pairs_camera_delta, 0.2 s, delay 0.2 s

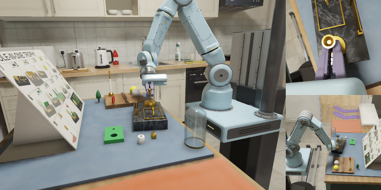R 26 -7 712, 3 80 -60, -100 3 -1, 4. Base. Camera 279, -4 -96 -27

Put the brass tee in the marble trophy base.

position x=+0 y=+10 z=+3 grip=-4
